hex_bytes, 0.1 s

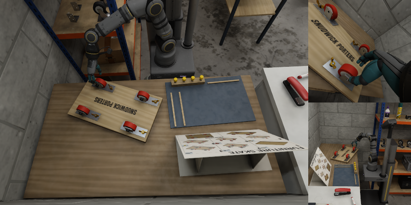R -346 777 539, -1 100 0, -35 0 -94, 43, tips 13 11 104, 20 67 105, 6 67 105. Base. Camera 890, -5 90 44, 100 5 0

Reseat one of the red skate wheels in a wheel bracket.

80380084080880A8008BD8008278008007E08008007E0800800800800
